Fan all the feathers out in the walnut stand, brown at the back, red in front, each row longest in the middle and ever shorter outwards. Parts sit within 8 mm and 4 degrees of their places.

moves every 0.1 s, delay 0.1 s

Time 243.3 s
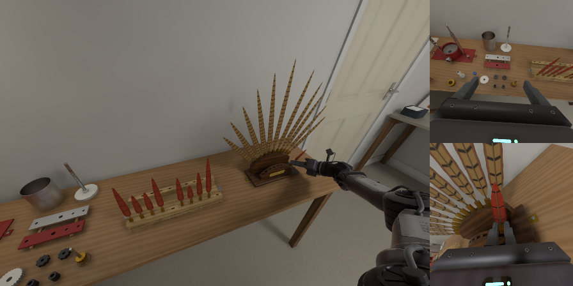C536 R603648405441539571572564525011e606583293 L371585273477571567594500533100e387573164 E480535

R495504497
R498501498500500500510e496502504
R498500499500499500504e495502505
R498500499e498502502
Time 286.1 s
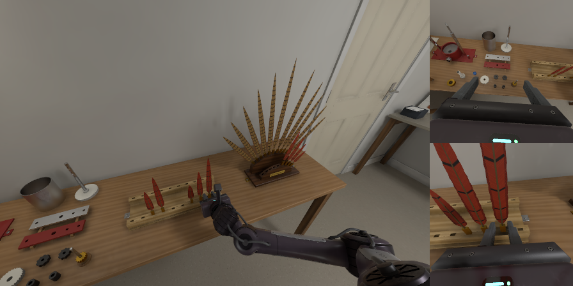C536 R493653360472550582594500533026e590613284 L371585273477571567594500533100e388573164 E480535

hold
R501499499
hold
R501499499500500500481
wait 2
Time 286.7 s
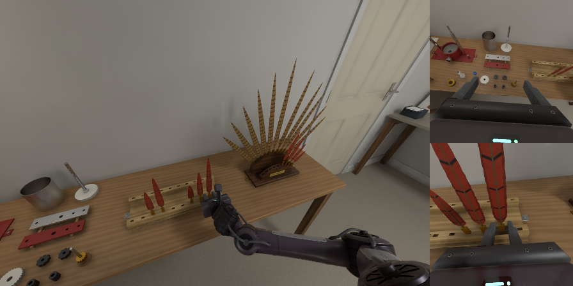C536 R493653360472550582594500533026e591612284 L371585273477571567594500533100e388573164 E480535

hold
hold
hold
R500498499
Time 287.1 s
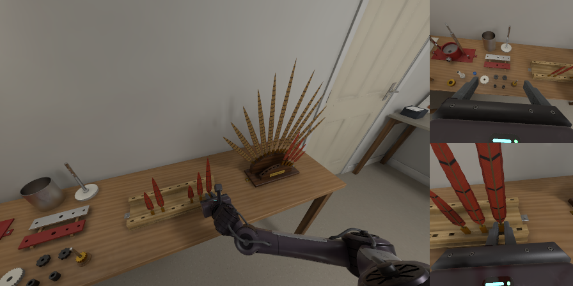C536 R493653360472550582594500533011e591612284 L371585273477571567594500533100e387573164 E480535

R500492499
R500483499500500500504
R501475498
R502471495
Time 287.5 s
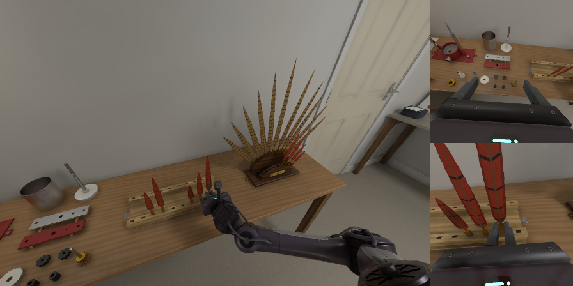C536 R493648360472550582595499533011e591612285 L371585273477571567594500533100e387573164 E480535

R507475485
R513482477
R522489483
R530493497
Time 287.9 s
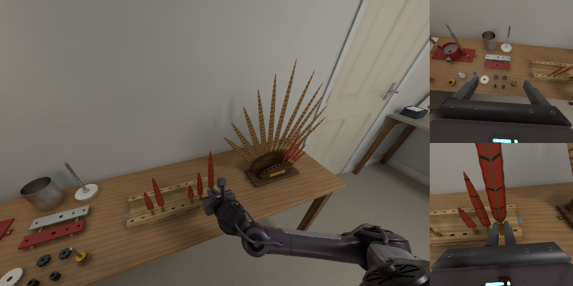C536 R497639353472550582594500533011e596608285 L371585273477571567594500533100e388573164 E480535

R539495511
R546495519
R549495522
R549495523
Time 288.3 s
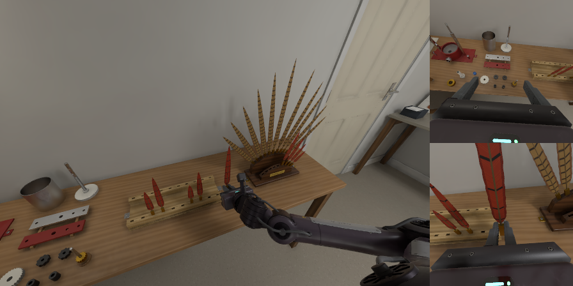C536 R517636359472550582594500533011e613587280 L371585274477571567594500533100e387573164 E480535

R549494523
R549494523
R549494523499500500500
R549494523
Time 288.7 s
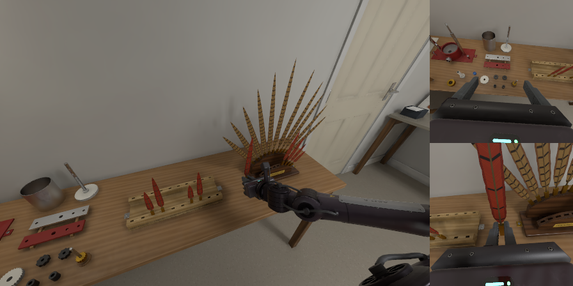C536 R536634368472550582594500533011e619569278 L371585274477571567594500533100e387573164 E480535

R549494523
R549494523
R549494523
R548494522
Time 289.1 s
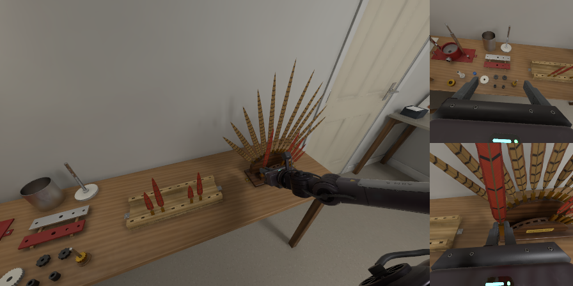C536 R557632378471551581594500533011e619553277 L371585273477571567594500533100e387573164 E480535

R548494522
R546494522
R536496522
R524498522
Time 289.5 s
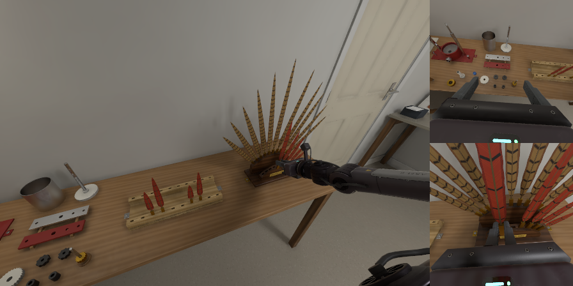C536 R577630388471551581594500533011e619547276 L371585273477571567594500533100e387573164 E480535

R510502520
R499506518500501500500
R496509511
R497508504
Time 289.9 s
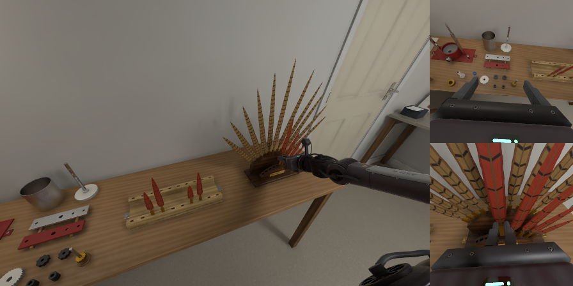C536 R581632397472551581595501533011e619556277 L371585273477571567594500533100e387573164 E480535

R499504500
hold
hold
hold
hold
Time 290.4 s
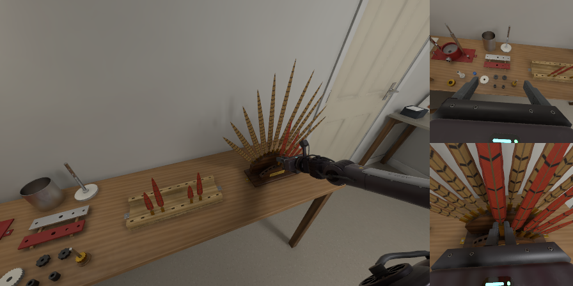C536 R581634398472551581595500532011e619561278 L371585273477571567594500533100e387573164 E480535

hold
R499498498
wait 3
R500500499
R500501498
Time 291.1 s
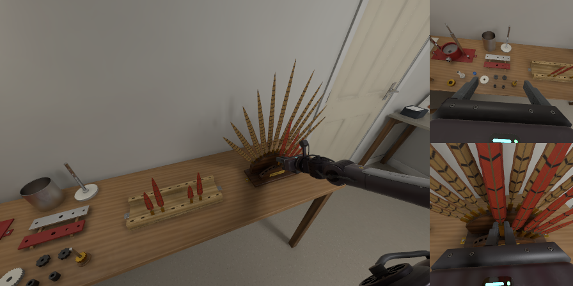C536 R580634397472551581595500532011e619560278 L371585273477571567594500533100e387573164 E480535

R500502498
R500503499
R500505499
R500506499
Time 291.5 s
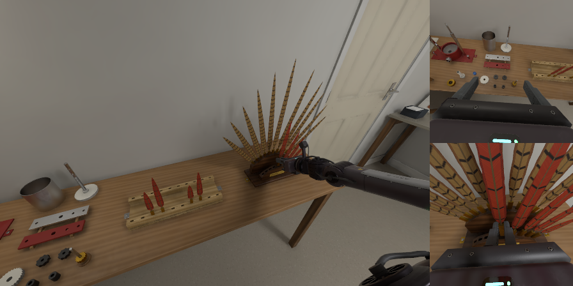C536 R580636397472551581595500532011e619561278 L371585273477571567594500533100e387573164 E480535

hold
hold
hold
R500503499
R499508499
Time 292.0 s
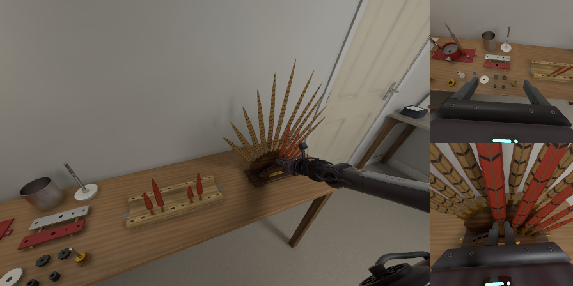C536 R580637397472551582595500532011e619563278 L371585273477571567594500533100e387573164 E480535

R499510499
R499509499
R499506499
R499503499500499500510
